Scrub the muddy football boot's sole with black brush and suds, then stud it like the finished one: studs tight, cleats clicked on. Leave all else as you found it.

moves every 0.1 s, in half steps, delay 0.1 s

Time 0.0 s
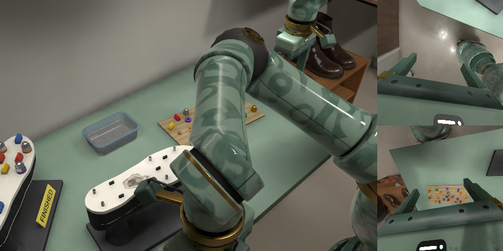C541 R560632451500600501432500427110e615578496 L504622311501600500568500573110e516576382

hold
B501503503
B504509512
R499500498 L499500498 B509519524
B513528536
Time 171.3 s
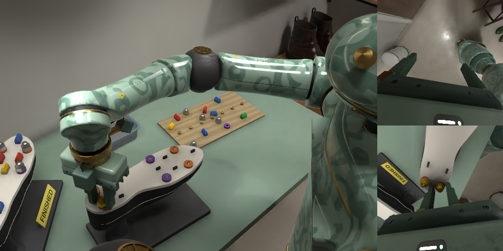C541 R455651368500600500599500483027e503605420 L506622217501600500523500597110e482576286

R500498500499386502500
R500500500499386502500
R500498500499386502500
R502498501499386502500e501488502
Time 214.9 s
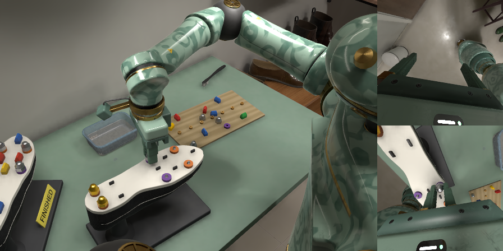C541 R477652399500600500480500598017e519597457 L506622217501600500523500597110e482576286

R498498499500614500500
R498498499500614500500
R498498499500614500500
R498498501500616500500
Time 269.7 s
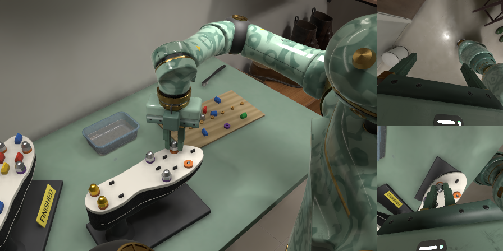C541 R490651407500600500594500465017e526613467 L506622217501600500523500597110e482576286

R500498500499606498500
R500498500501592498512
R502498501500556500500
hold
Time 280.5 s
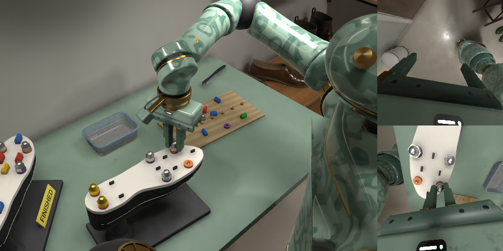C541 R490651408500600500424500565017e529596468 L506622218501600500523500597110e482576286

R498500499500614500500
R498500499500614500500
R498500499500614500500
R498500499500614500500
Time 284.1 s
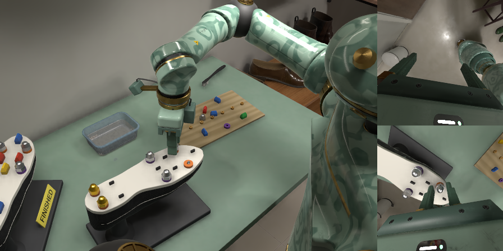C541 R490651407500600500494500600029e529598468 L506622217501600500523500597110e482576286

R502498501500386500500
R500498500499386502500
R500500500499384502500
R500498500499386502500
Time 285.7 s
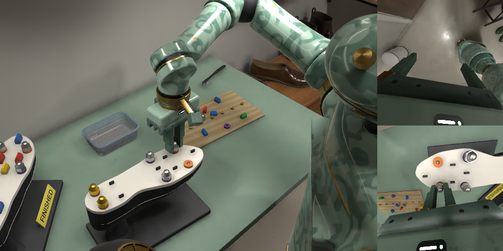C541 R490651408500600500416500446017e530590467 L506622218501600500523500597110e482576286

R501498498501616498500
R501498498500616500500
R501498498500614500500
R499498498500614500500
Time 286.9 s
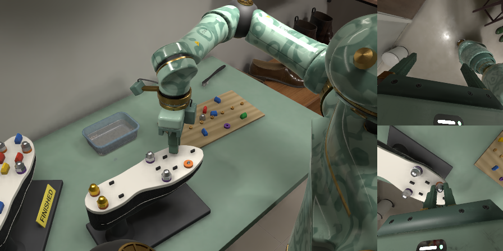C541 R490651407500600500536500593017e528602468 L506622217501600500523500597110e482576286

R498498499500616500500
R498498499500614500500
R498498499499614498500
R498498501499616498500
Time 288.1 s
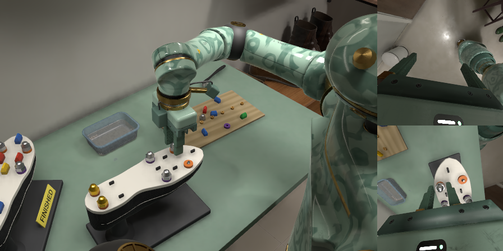C541 R489651407500600500549500413029e526615466 L506622217501600500523500597110e482576286

hold
R502500501500500500500
hold
hold
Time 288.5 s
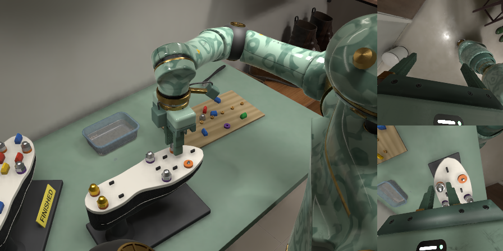C541 R490651407500600500549500413029e526615466 L506622217501600500523500597110e482576286

hold
R502498501500454500500
R502498501500408500500
R502498501499386502500
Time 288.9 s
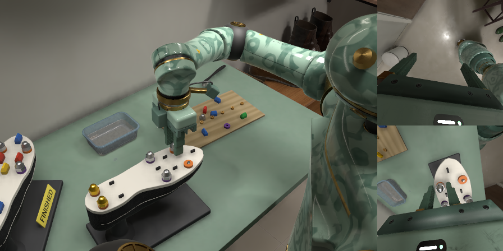C541 R490651407500600500566500425029e527613467 L506622217501600500523500597110e482576286

R502498499499384502500
R502498499500386500500
R500500500500386500500
R500500500499386502500
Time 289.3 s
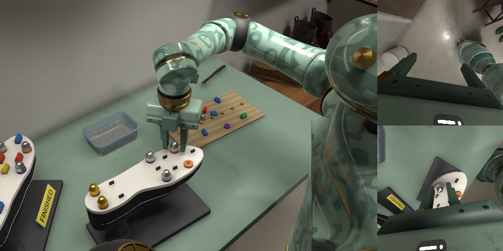C541 R490651407500600500600500499029e527607468 L506622217501600500523500597110e482576286

R502498501499386502500
R502498501499386502500
R500498500499390502500
R500500500500410500500
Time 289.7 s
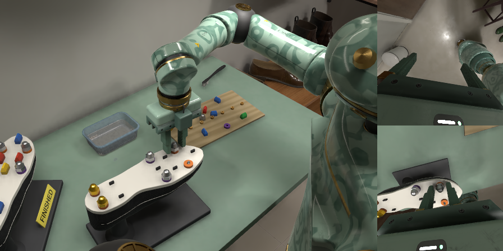C541 R490651407500600500568500573029e528602468 L506622217501600500523500597110e482576286

R502498501500444500470
R502498501500512500500
R500498500500576500500
R500498500500608500500
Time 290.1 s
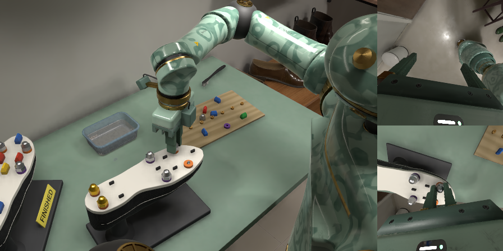C541 R490651407500600500554500584017e528602468 L506622217501600500523500597110e482576286

R500498500500614500500
R500498500501616498500e494532498
R500498500501614498500
R500498500501612498500
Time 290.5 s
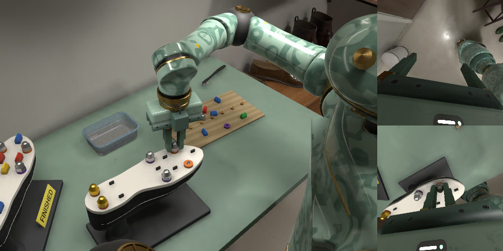C541 R490651407500600500599500517017e527608468 L506622217501600500523500597110e482576286

R500498500500606500500
R500498500500568500500
R501498498500528500500
hold
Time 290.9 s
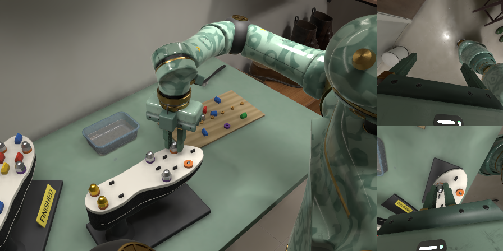C541 R490651407500600500591500460018e527611467 L506622217501600500523500597110e482576286

hold
R500498500500502500510
R500498500500502500507
hold
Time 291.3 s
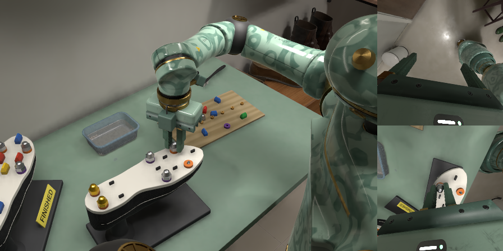C541 R490651407500600500591500458028e527611467 L506622218501600500523500597110e482576286

R502500499
R502498499
R502484501
R502470507
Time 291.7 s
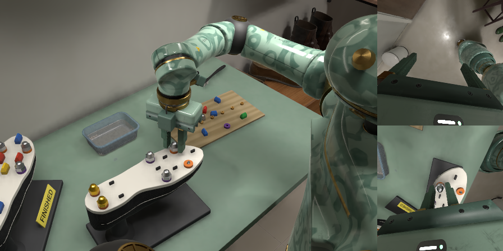C541 R490651407500600500591500458025e527610467 L506622217501600500523500597110e482576286

R510466534500494500500
R518474565500488500500
R524494589500484500500
R528516598500482500500
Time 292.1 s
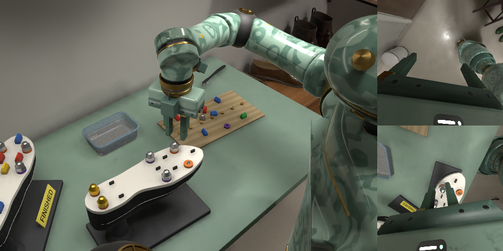C541 R492645416500600500593500463025e536607475 L506622217501600500523500597110e482576286

R529536596500482500500
R526546591500482500500
R524552589500482500500
R524554591502482501500
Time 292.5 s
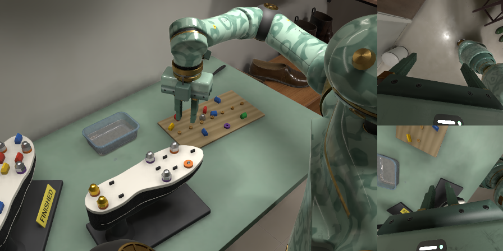C541 R498653436500600499597500476025e554610484 L506622217501600500523500597110e482576286

R524554591502482501500
R524554589502482501500
R524554589500482500500
R526554590500482500500
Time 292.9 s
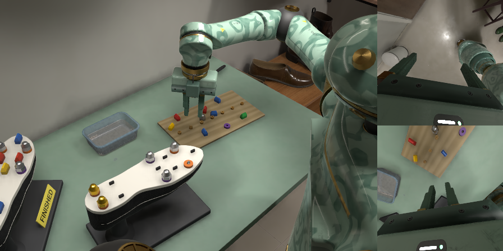C541 R503665455500600500599500489025e569613488 L506622217501600500523500597110e482576286

R524552589501482502500
R522552589501482502500
R522556582502484501500
R519556571502486501500
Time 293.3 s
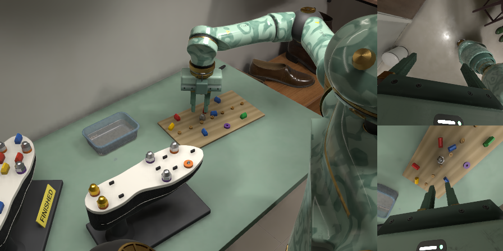C541 R508677474500600499600500503025e579615489 L506622217501600500523500597110e482576286

R513546545
R507536520500496500500
R503520505
hold
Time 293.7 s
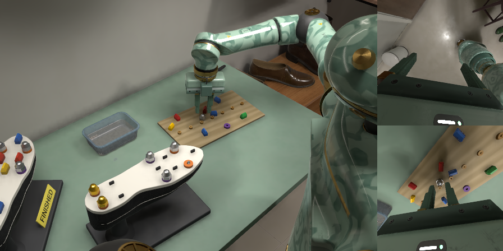C541 R511686483501600499600499508025e581616489 L506622217501600500523500597110e482576286

hold
hold
hold
R500510500
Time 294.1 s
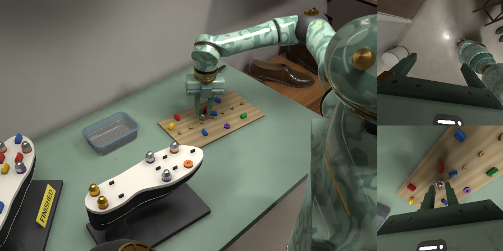C541 R511686483500600500600500508025e581616489 L506622218501600500523500597110e482576286

R500522500
R501528498
R499524498
R500514500
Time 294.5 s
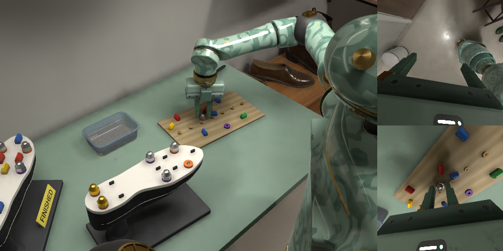C541 R511691482501600500600499508025e580617489 L506622218501600500523500597110e482576286

hold
hold
R500498500499500502475
hold
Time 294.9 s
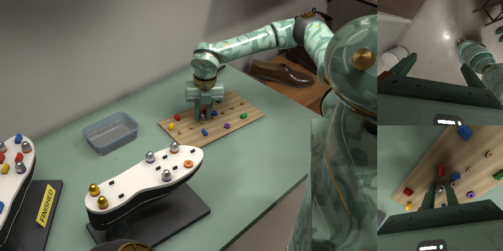C541 R511692482500600500600500508024e580617489 L506622218501600500523500597110e482576286

hold
hold
hold
hold
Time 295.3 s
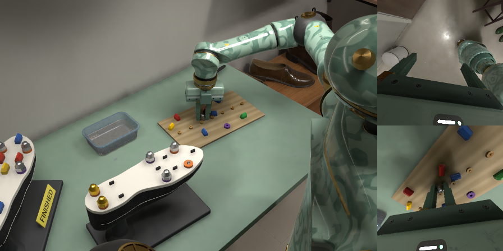C541 R511692482500600499600500508017e580617489 L506622218501600500523500597110e482576286

R502484501
R501466496502498501500
R497446479502492499500
R495432455501484498500
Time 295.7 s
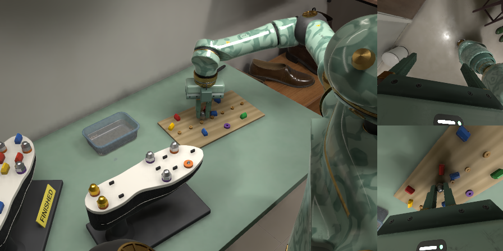C541 R511687482500600500600500509017e581616489 L506622218501600500523500597110e482576286

R491430432498476499500
R489436416498470499500e473488499
R489442408500466500500e463486499
R489442408500466500500
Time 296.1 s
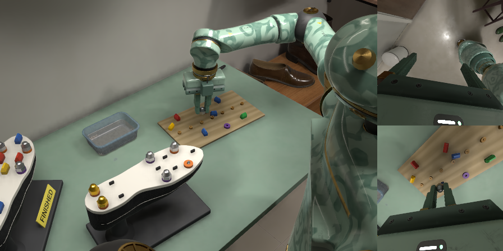C541 R508673467500600500596500527017e576613489 L506622218501600500523500597110e482576286

R489442408500466500500
R489442408499466498500
R489440408499466498500
R489440408498468499500
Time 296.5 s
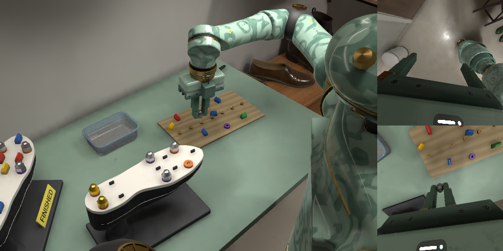C541 R506661448500600500586500550017e563611487 L506622218501600500523500597110e482576286

R488442410500468500500
R489444408500466500500
R489450406498466499500
R488458402498468499500
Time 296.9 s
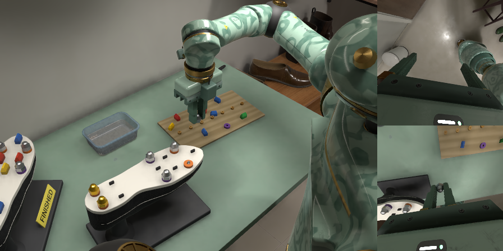C541 R503649429500600501572499570017e547606481 L506622217501600500523500597110e482576286

R487472398498468499500
R486486395500468500500
R487498399499468502500
R488508410498472501500
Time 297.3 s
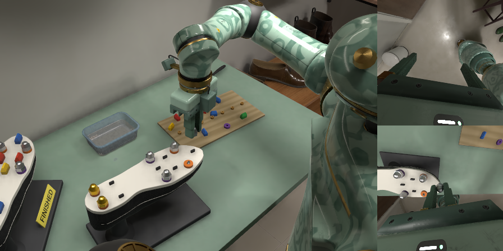C541 R500644407500600501553499585017e529602468 L506622217501600500523500597110e482576286

R493518438498480499500
R496524468498490499500
R499518489
hold
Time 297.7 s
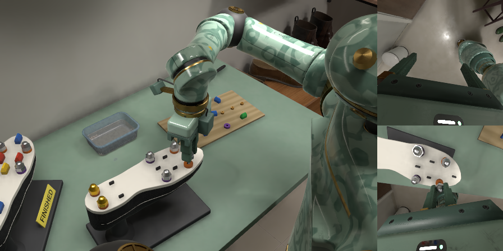C541 R498648396501600500542500591017e522604462 L506622217501600500523500597110e482576286

hold
hold
R499502502
R499506502
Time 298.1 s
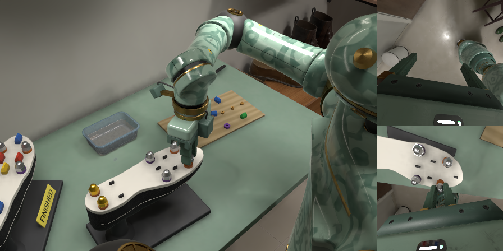C541 R498648396500600500543500590017e522605462 L506622217501600500523500597110e482576286

R501508502
R502510501
R500508500
hold
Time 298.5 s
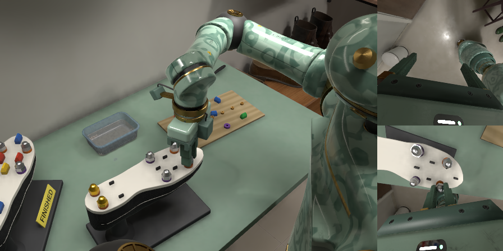C541 R498650396500600500543500590017e523606463 L506622217501600500523500597110e482576286

hold
R500500500500546500500
R500500500500592500500
R500500500500612500500
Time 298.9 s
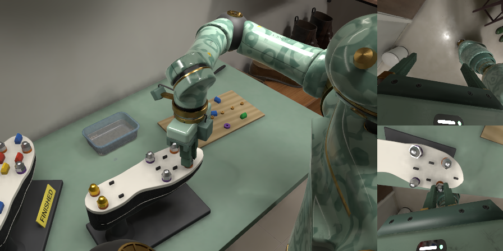C541 R498650396500600500561500579017e522608463 L506622217501600500523500597110e482576286

R500500500500614500500
R500500500501616498500
R500500500501614498500
R500500500501614498500
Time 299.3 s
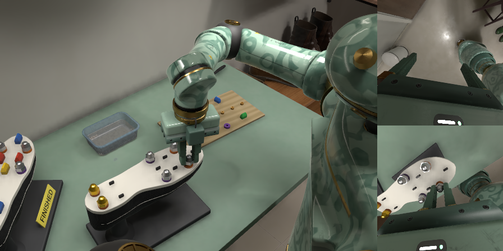C541 R498650396500600500600500508017e521614461 L506622217501600500523500597110e482576286

R500500500501616498500
R500500500500616500500
R500500500500610500500
R500500500498578499500
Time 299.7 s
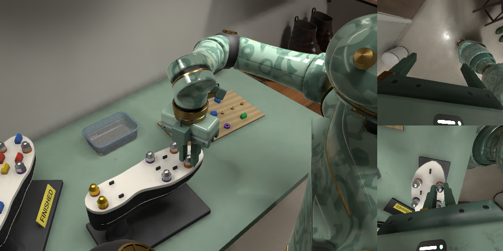C541 R498650396500600500573501432017e521619460 L506622217501600500523500597110e482576286

R500498500498542499512
R500498500500516500500
R502500501
R502500501500500500500
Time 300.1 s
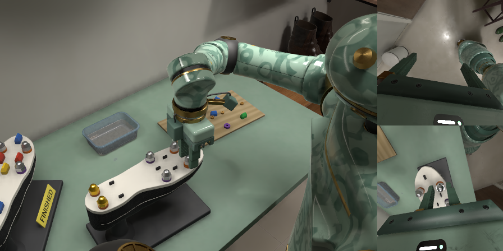C541 R498650396500600500550500414029e520621459 L506622218501600500523500597110e482576286

hold
hold
R502500501500454500500
R502500499500406500500
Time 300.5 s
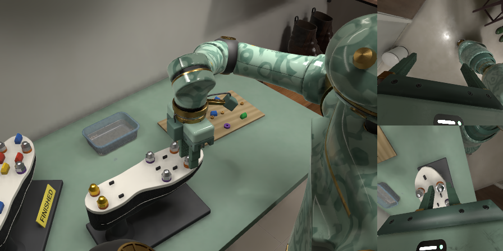C541 R498650396500600500553500415029e521620460 L506622217501600500523500597110e482576286

R502498499500386500500
R500498500499386502500
R500498500499386502500
R502500501500386500500
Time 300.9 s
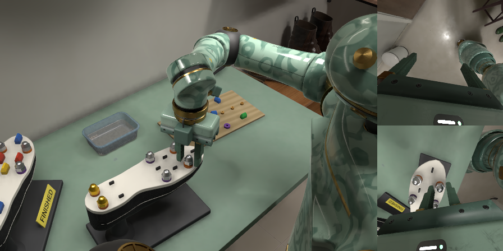C541 R498650396500600500598500480029e522613462 L506622217501600500523500597110e482576286

R502500501500386500500
R500498500499386502500
R500498500499386502500
R502498501500386500500
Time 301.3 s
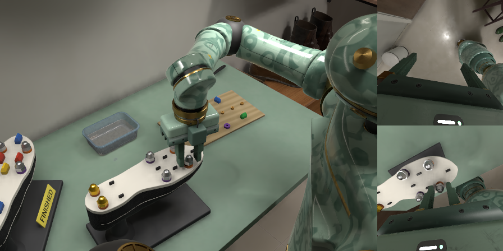C541 R498650396500600500580500560029e522606463 L506622217501600500523500597110e482576286

R502498501500386500500e503480503
R500498500499386502500
R500500500499386502500
R502500501500386500500
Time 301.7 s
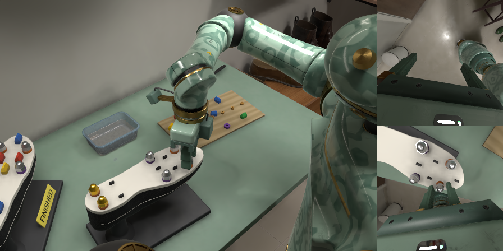C541 R498650396500600500510500600029e523602463 L506622217501600500523500597110e482576286

R502498501500386500500
R500498500499386502500
R500500500498388501500
R502500501500388500500
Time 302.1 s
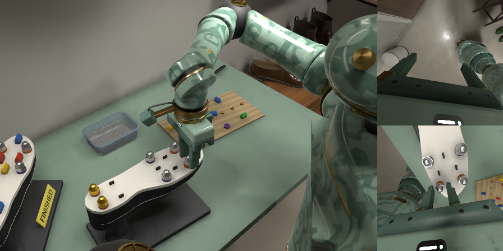C541 R498650396500600500433500574029e524597463 L506622217501600500523500597110e482576286

R502498501500386500500
R501498498500384500500
R500500500500384500500
R500500500499386502500
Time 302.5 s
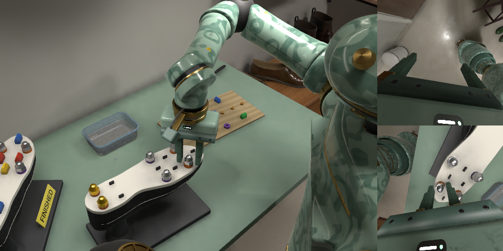C541 R498650396500600500400500500029e525592462 L506622217501600500523500597110e482576286

R502498501498386501500
R502498501500388500500
R502498501500392500500
R500500500500412500470
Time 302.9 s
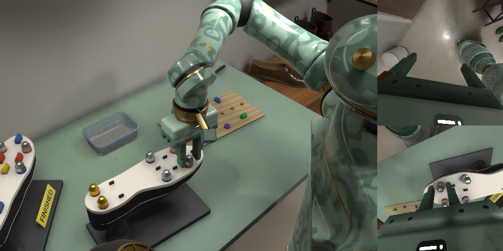C541 R498650396500600500432500427029e526589462 L506622218501600500523500597110e482576286

R500500500500486500500
R502500501500566500500
R502498501500608500500
R502498501501614498500
